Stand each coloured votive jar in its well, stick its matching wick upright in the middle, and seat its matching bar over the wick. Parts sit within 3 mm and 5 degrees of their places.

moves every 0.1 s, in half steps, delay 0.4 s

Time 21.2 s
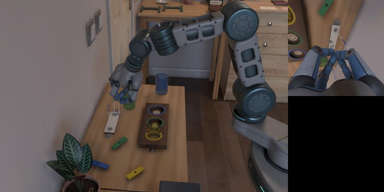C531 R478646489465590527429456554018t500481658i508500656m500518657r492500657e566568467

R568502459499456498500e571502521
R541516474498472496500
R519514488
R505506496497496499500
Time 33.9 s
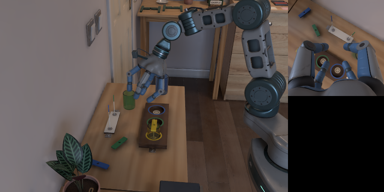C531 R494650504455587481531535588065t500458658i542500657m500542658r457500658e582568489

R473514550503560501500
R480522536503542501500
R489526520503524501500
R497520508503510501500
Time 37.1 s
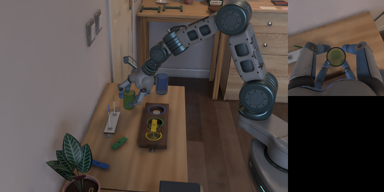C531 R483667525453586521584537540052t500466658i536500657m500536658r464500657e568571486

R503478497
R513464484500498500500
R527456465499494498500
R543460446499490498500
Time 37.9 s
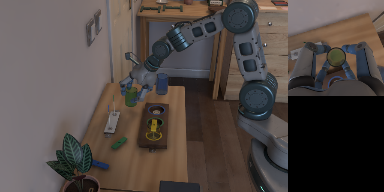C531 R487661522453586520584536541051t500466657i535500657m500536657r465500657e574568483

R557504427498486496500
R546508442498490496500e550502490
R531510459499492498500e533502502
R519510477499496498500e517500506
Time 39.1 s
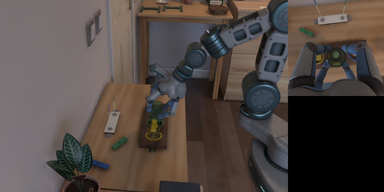C531 R510659491453588511576534556051t500466657i535500657m500536657r465500657e601564472

R500516500e490500513
R500514500e490500508
Re495500504
R500502500
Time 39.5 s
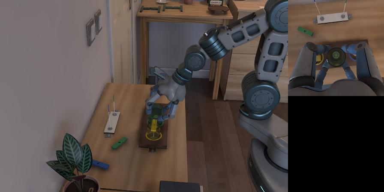C531 R510662491453588510576534556051t500466657i535500657m500536657r465500657e599564473

hold
R500500500502500499500
hold
hold
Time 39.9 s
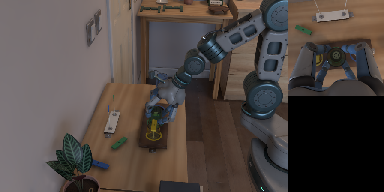C531 R510665491453588511576534556051t500466657i535500657m500536657r465500657e597564475

Rt500506498i491501497m500489496r509501497
Rt500502499i497500499m500496499r503500499
R500500500t500499500i501500500m500501500r499500500
Rt500497500i503500500m500503500r497500500
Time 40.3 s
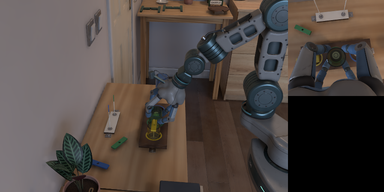C531 R510665491453588511576533556051t500466657i535500657m500536657r465500657e597564475

Rt500495500i505500500m500505500r495500500
hold
Rt500497500i502500500m500502500r498500500
Rt500498500i501500500r499500500
R500498500
R500482500
R500462500e530500505
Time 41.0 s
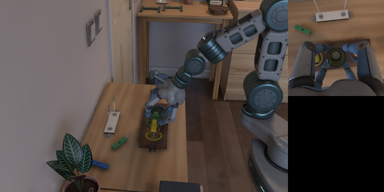C531 R510665491453588511576533556061t500461657i540500657m500541658r460500657e597564475

R500432500e543500506
R497416503502494499500
R480426508516472496500
R463450515527450493500
R454476519533438491500
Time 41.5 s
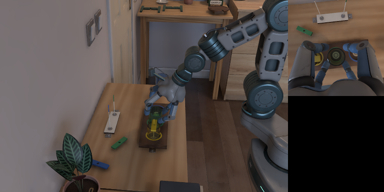C531 R510661491453587511576533556063t500459657i541500657m500541658r459500657e600564475

R453492522535434490500
R452498520535434490500
R452500520535434490500
R454500519535434490500
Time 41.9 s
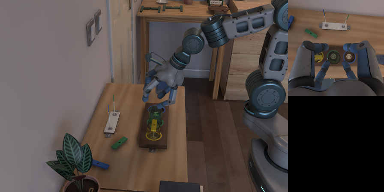C531 R506646493453588511564525573063t500459657i541500657m500541658r459500657e603564475

R454500519535434490500
R454500521535434490500
R454500521535434490500
R454500519533434491500
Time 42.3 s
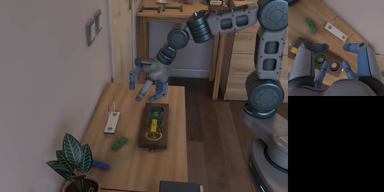C531 R496645497455589511521499598063t500459657i541500657m500541658r459500657e592564477

R454500519533434491500
R454500521533434491500
R454498519533434491500
R456502518531438492500
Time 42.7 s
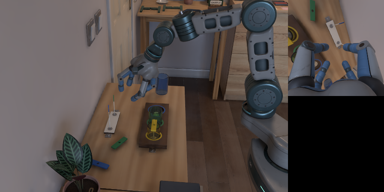C531 R486646501456589512471474592063t500459657i541500657m500541658r459500657e582566478

R461504516527444493500
R472512511521458494500
R481518508514474497500
R491512504506488500500
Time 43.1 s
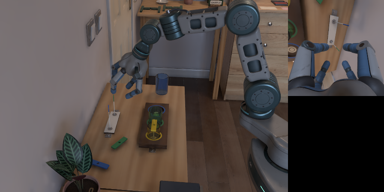C531 R476645506457590512430459558063t500459657i541500657m500541658r459500657e571569480

hold
R502500499500500500500
hold
hold
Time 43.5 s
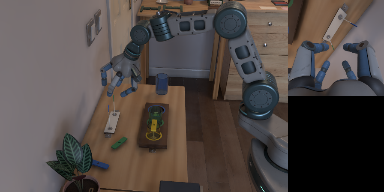C531 R469648508458590512414456526063t500459657i541500657m500541658r459500657e564572482

hold
R500504500t500511500i489500500m500488500r511500500
R500508500
R500508500t500511500i489500500m500487500r512500500
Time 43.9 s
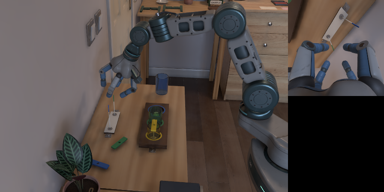C531 R469648508458590512413456524063t500459657i541500657m500541658r459500657e564573482

R500508500t500511500i489500500m500487499r512500500
R500508500t500511500i489500500m500489499r512500500
R499510498t500504500i494500500m500495500r505500500
R501510497t500504500i495500500m500496500r505500500
R501508497t500502499i497500499m500497499r504500499
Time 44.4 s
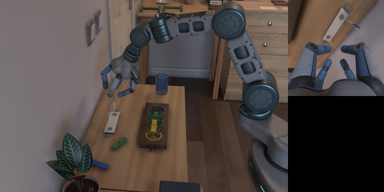C531 R469650508458590512413456524041t500470657i531500657m500530658r469500657e564573482

R500506500t500509496i488500494m500488494r513500494
R500506500t500503499i496500498m500496498r504500498
R500506500t500506497i489500495m500489495r510500495
R500506500t500496502i505500503m500505503r494500503
